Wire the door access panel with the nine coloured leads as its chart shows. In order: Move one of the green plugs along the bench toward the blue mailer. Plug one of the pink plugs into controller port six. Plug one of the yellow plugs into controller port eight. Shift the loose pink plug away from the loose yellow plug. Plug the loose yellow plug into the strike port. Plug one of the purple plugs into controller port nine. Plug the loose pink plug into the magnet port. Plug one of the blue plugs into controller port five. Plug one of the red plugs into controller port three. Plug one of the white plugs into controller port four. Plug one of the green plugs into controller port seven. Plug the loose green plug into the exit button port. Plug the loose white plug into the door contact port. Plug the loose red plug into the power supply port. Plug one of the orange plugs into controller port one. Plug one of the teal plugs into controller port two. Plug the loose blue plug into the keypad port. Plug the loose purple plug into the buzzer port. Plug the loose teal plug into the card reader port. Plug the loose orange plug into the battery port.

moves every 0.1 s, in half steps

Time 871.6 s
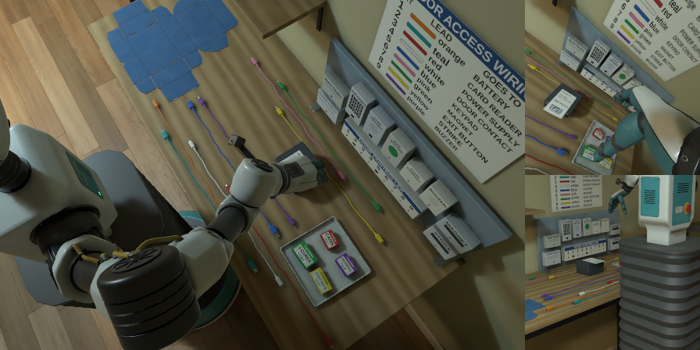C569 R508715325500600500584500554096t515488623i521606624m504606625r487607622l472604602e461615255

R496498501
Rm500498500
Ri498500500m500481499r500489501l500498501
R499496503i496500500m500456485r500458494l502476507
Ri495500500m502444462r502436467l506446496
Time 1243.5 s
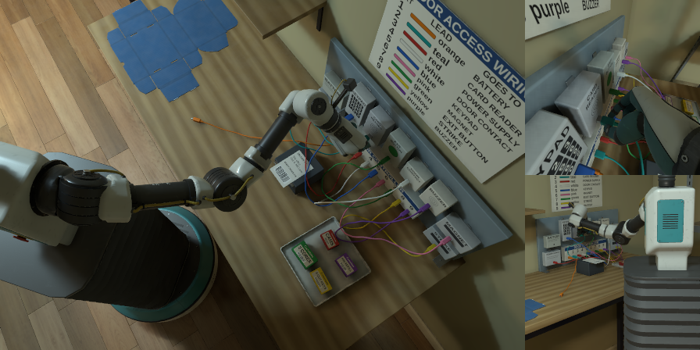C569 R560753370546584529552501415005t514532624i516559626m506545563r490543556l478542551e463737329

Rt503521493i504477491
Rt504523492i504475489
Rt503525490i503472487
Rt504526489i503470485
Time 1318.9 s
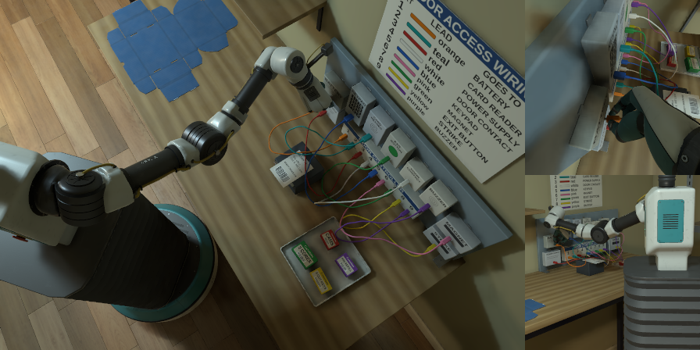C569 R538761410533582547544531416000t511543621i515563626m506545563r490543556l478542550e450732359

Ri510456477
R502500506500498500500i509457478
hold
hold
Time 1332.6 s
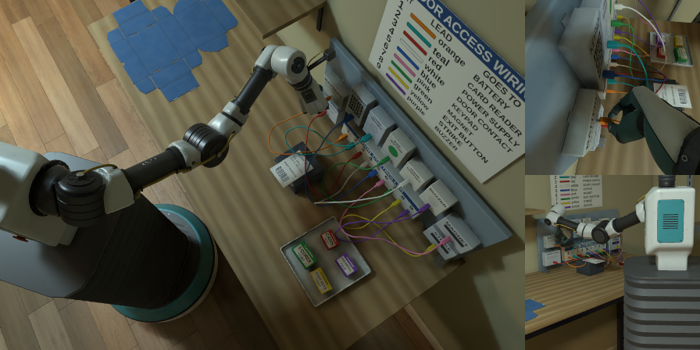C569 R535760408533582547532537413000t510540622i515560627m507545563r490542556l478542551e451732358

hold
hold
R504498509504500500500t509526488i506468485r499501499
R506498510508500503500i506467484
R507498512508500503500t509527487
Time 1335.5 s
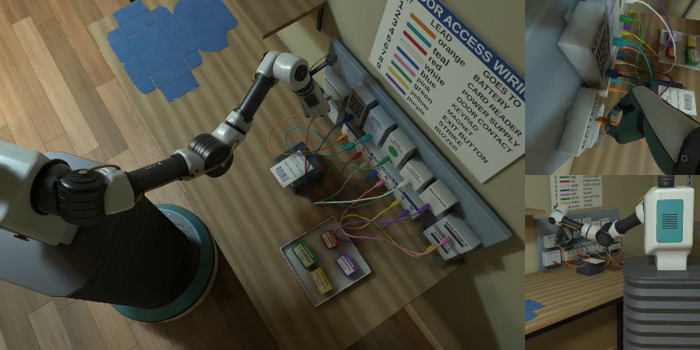C569 R535761407526580554539542418002t513535624i516558626m507544565r490542557l479541552e453736352

Rt503503500m500499504r500499504
Rt502503500i500495499m500500503l500499503
Ri500496499m500500503r500499503
Rm500500503l500499502
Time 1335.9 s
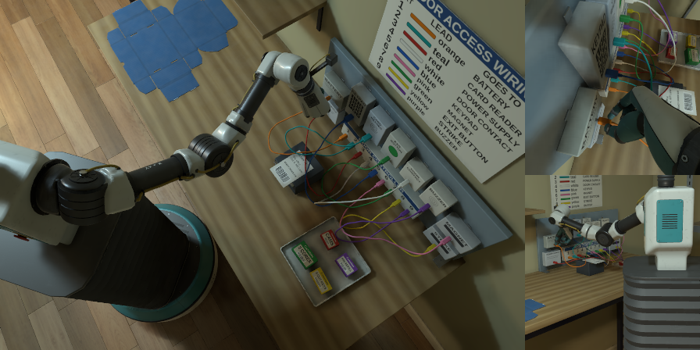C569 R535761407526580554539542418002t513534625i516558626m507544569r490541561l478540556e453736352

Rt502503500r500500502
R494496496l501500501
R492496495m500500501l501500501
R492496495t501503499r500500501
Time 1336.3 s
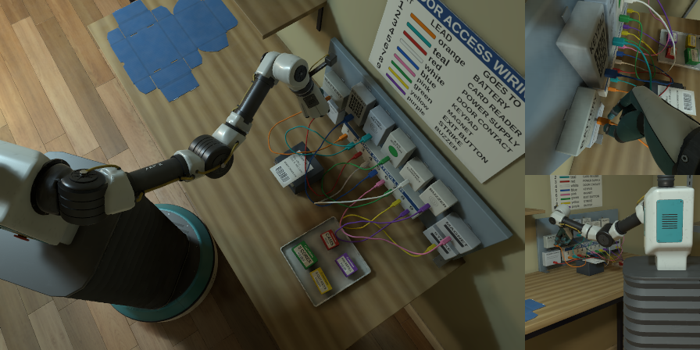C569 R535761407526580554539542418003t515533625i516558626m507544571r490541563l479540557e453736351

R492496495
R492496495m499500501l500500501
R492496495
hold
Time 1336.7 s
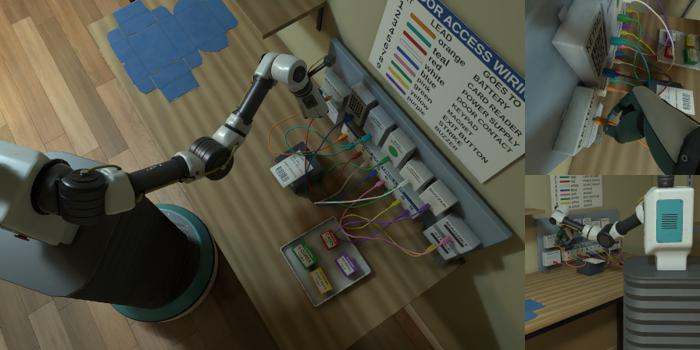C569 R534761406526580554539542418003t515533625i516558626m506544572r490541563l478539558e453737350

hold
R495496498
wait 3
Rt499507498i501495498l501500499
Rm500500498r500500499
Ri501494498r500500498l500500498
Rm501500497
hold
hold
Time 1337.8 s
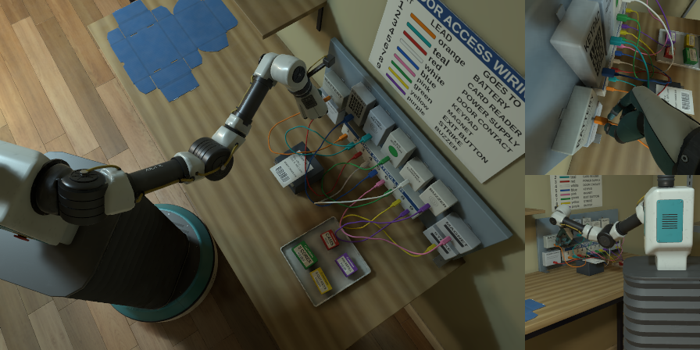C569 R533761406526580554539542418001t514535624i516557626m507544569r490541562l478539556e453738350

Rt500511497i501492498m500500499r500500499l501501499
Rt501515495i502490497m500500497r500500497l501501498
R498496501t501514495
R501496502t504508498i502487496m500500497r500501497l500501498
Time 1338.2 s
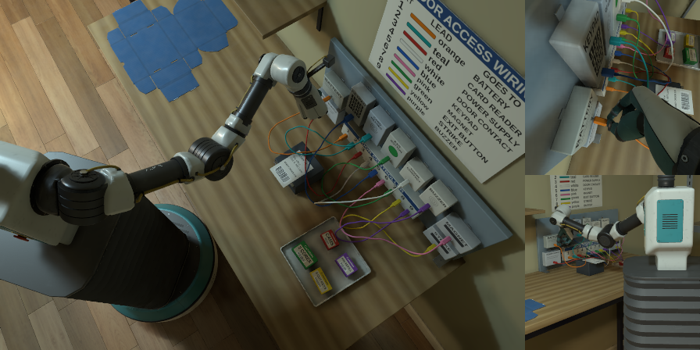C569 R533761406526581553539542418000t513543622i516555625m507544566r490541559l479540554e453738350

R502496506t503500501i501492498l500501498
R503494507m500500501r500501500l501500500
R504494511500502500500t503500500m500500502r500500502l501499502
R507496512t504503499i501492497m500500503r500499503
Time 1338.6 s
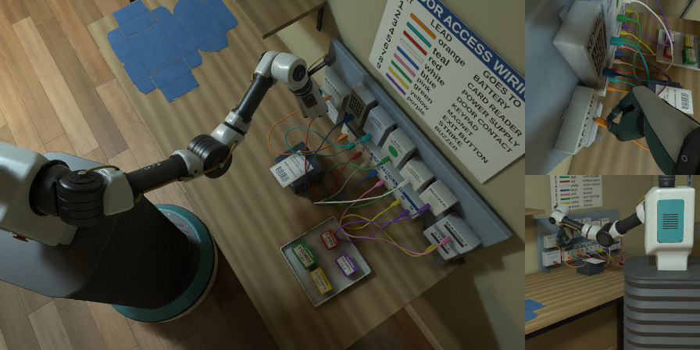C569 R534761407525581553538542418000t510541623i517552625m507544567r490542559l479540554e453736352

R507498512500502500500i501493498m500500503
R506498510t508505499i501494498l500500501
R505496509501502497500i501495498r500500501l500500501
Rt508504500i501494498
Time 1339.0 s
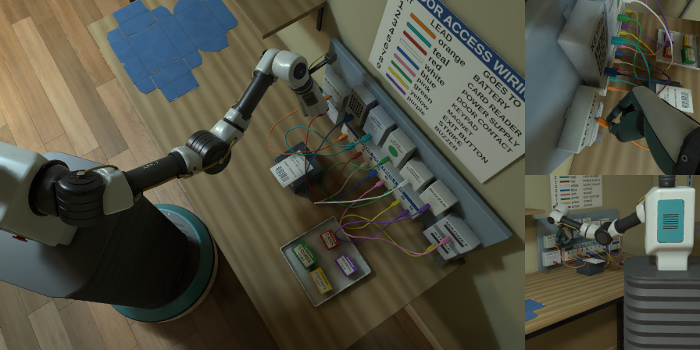C569 R534761407526581552538542417000t508540622i517552625m507544569r490541561l479540556e452734354

hold
hold
R506498504
R508498503
R509498501
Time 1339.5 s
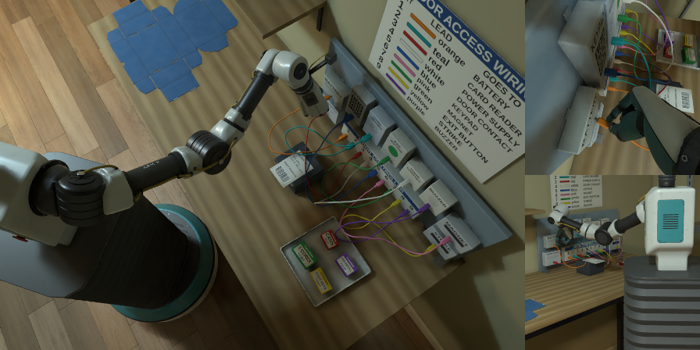C569 R534761407526581552538542417000t506540623i517550625m507544569r490541562l479540556e452734354

R509496501
R508496499
R508496499t510506499i501495498
Rt511507499i501495498
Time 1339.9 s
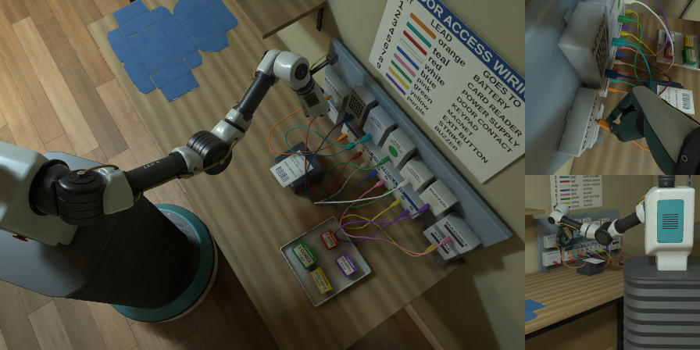C569 R535761407526581553538542417000t504540622i517547624m507544569r490541562l479540556e453734353

Rt511508498i501495498
Rt511509498i501494498m500500499r500500499l500500499
Rt511510498i501493497
Ri501492497
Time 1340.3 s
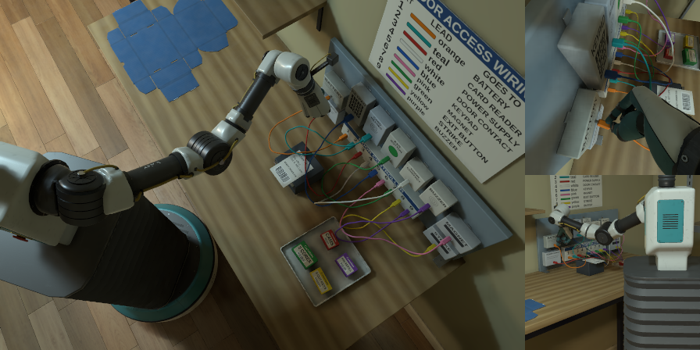C569 R535761406526581552538542417000t504542622i517547624m507544568r490541561l478540555e453734353

Rt512511498i502491496m500500499r500500499
R506496504t512512497i502490495m500500498l500501499
R508496503
R510494505t512511496i501488494r500501498
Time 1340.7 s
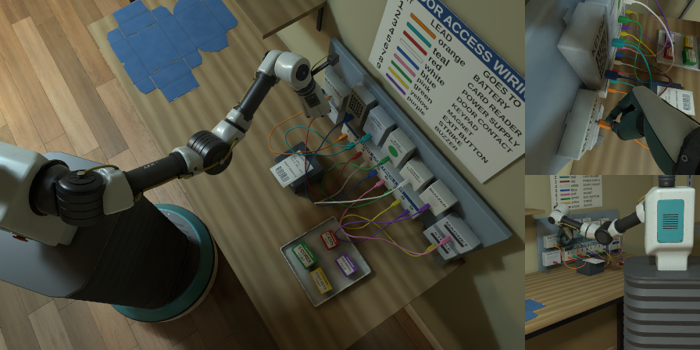C569 R536761406526581552537542417000t503544621i518547624m507544567r490541560l478541554e453734353

R510494505t513512496i502487494m500500499l501500499
R512492504
Rt514514496i503485493m500500499
hold
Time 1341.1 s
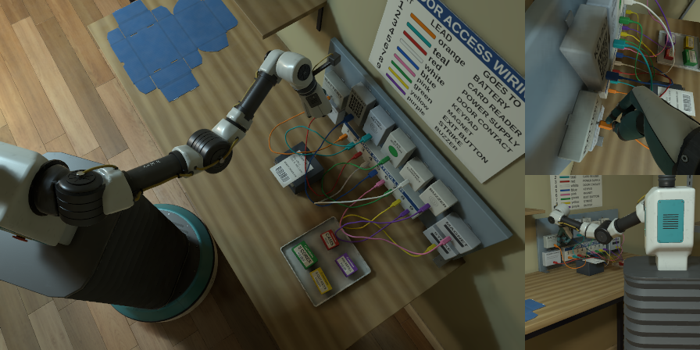C569 R536761406525581552537542417000t502547620i518545623m507544566r490542558l479541553e453733354

R508494505501502497500t515515495i503484492m500501499r499501499l500500499
Rt514511496i503485492m500500498
Rt509510496i502490494m500500498r500501498l500501498
Rt508510496i502490494
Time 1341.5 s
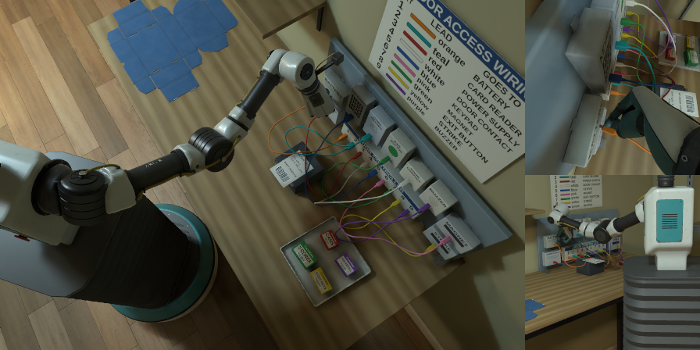C569 R539761407527581552537541417000t509552619i519539620m507545564r490543557l478541552e453732355

Ri502489494r500500499
Rm500500499
Rt509511495r499500499
Rm500500499
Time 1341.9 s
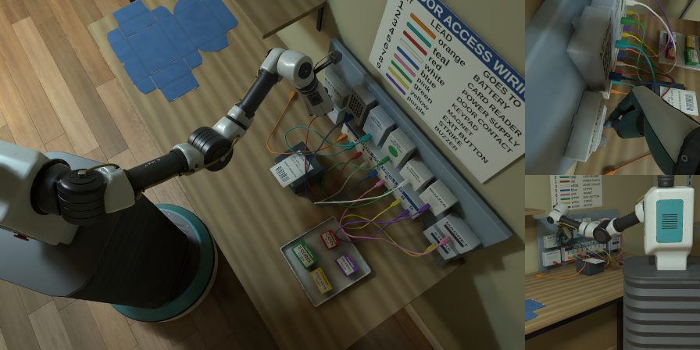C569 R538761407527581552537542417000t509552619i519537620m507545564r490543556l478542551e453732355

Rt507502501i500501501m500500498r500501498l500501499
R497496497t506497504i500506502m500501497r500501498l500501498
Rt505492506i499510503m500500499r500501499l500500499
Rt506492505i499510502m500499504r500498504l501498503
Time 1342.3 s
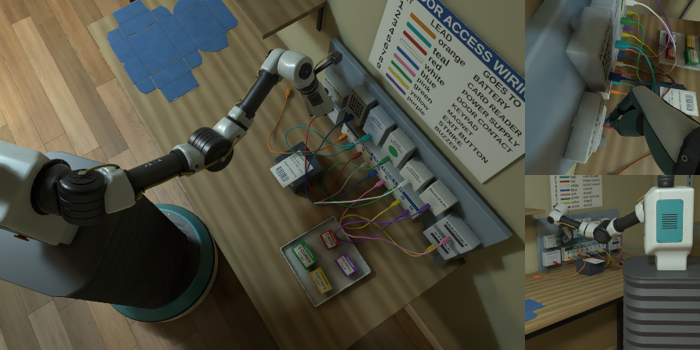C569 R538761407527581552537542417000t508547623i519543623m507546562r490544555l478542550e453732355

Rt506494504m500498508r500497507l501497506
Rt506496502i500508501m500498509r500498508l501498507
Rt506498502i500507502r500499506
Rt505500501i500505502r500500503
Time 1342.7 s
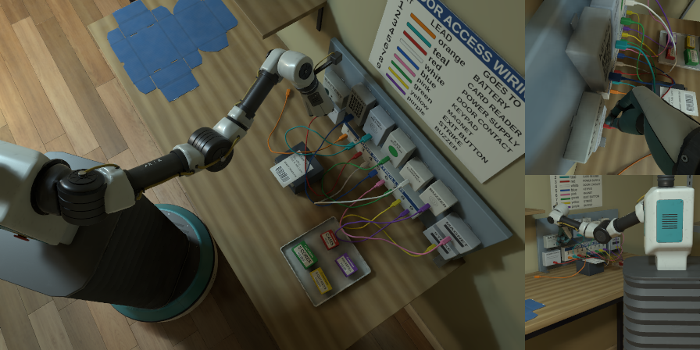C569 R538761407527581552537542417000t508547624i519544621m507545569r490541563l479540557e453732355

Ri501504502m500499502r500500501
Rr500500499l500500499
Rm500499501r500500498
Rt504498501
Rt503497501i501505502
hold
hold
Rt502497501m500499501
Ri501504502
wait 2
Rt501496501i501504501
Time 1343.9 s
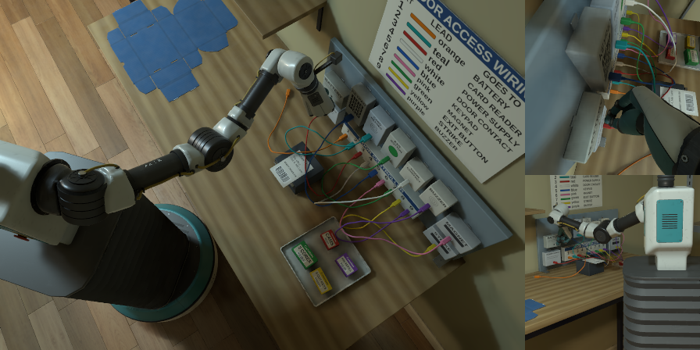C569 R538761407527581552537542417000t509548623i521546622m506544569r490541562l478540556e453732355

Ri501504501
Rt501498500i501503501
R495496498i501502501
R488494496499498496500t501495501i500504502m500500501r500500501l501500501
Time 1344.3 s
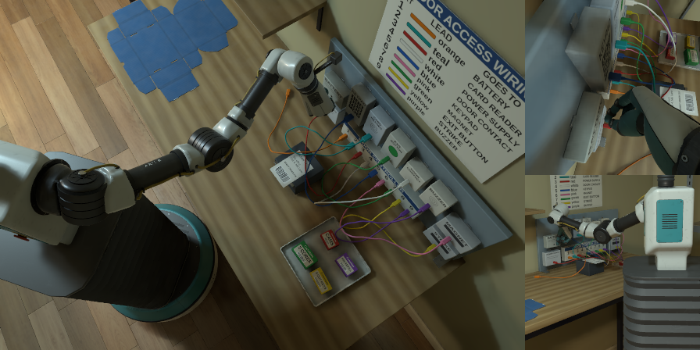C569 R538761407527581552537542417000t509546623i522548623m507544570r490541562l478540556e453732355

R477492492496494491500t501487502i499512502m500500503r500500502l500500502
R463492487492490486500t501482502i498517502m500500504
R449494485490486480500t502486501i498514501r500500502l500500502
R430502491488474475500t502492500i497508500r500500502
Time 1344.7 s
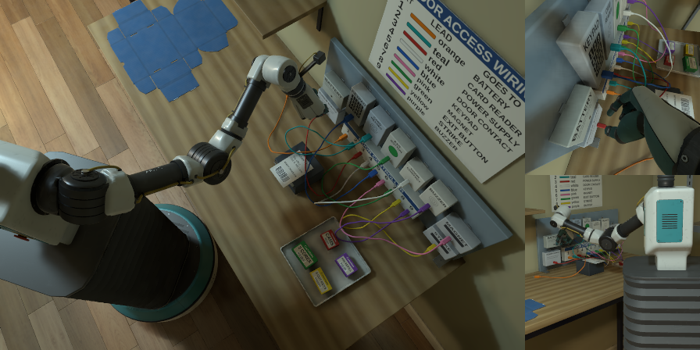C569 R530760405532580550548532419010t511529625i520564625m506544574r490541564l478540559e451741349

R416514498490462474500
R420532514491454478500t502499500
R431546533491450482500i499500500
R445558553490450485500t502500499i498499500
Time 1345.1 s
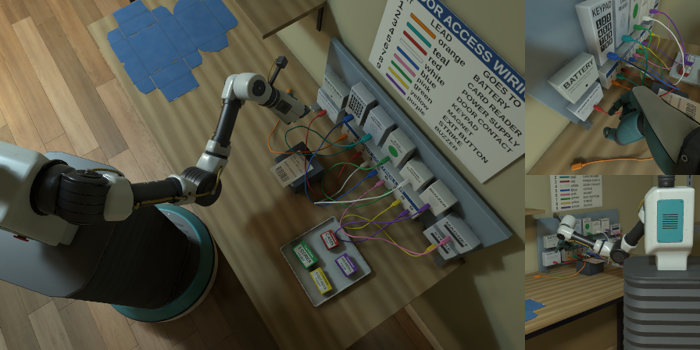C569 R515767409527580554576518437012t513528625i518566625m506544574r490541566l478540559e443756338

R455566567490450485500t501501499
R466570578492454486500l501499501
R474570583492460486500t501500500
R483558579493470488500t501500500i498500500
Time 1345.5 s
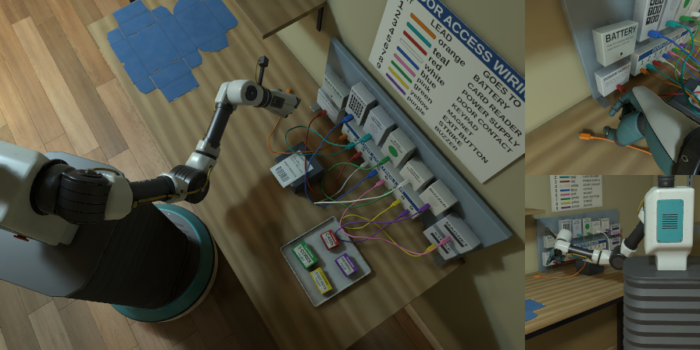C569 R509782425518581556592506462011t514529624i516565625m507544574r490541566l479539560e433761341

R491548570494476490500i499500500
R496536557497484493500
R498526544498488494500
R498516529
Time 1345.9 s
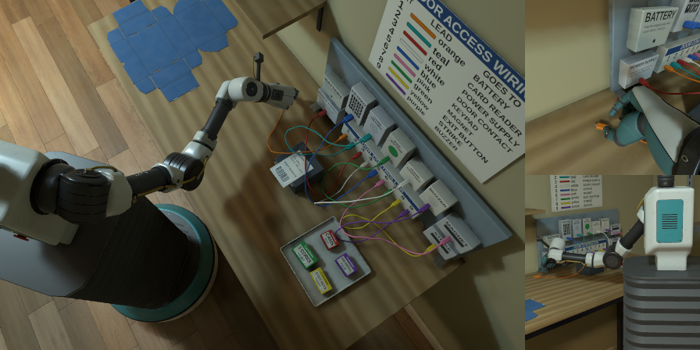C569 R508790436515582555596500472011t515529624i515565625m507544574r490541566l479539560e429759350

R498508518501496497500
R498502507
hold
R497496499500500500500
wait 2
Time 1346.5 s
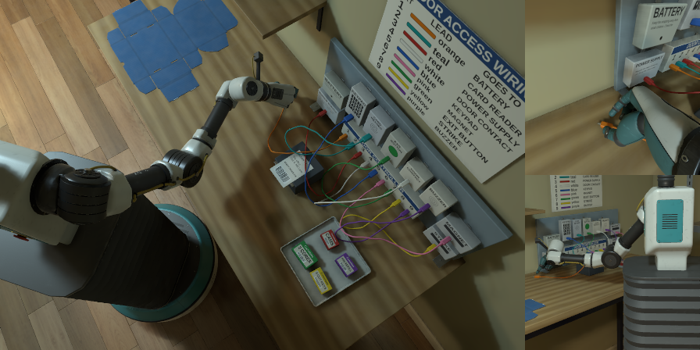C569 R508791438515582556596500473011t515529624i515565625m507544574r490541566l479539560e429758352

R499504498500496500500
R501512497500494500500
R500520496500494500500
R499522496500496500500
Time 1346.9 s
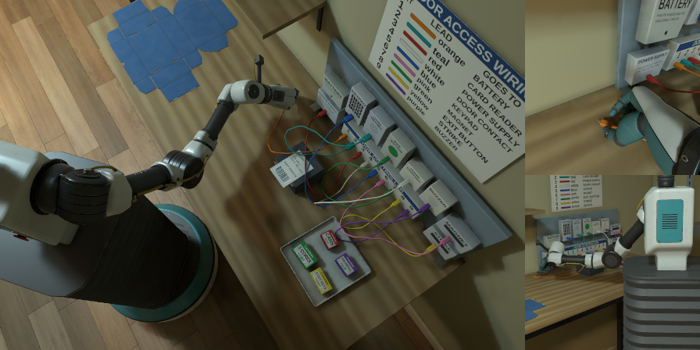C569 R508795438513582556597500477011t515529624i515565625m507544574r490541566l479539560e429758351

R499520496
R497516499500498500500
R497510499
R497506499
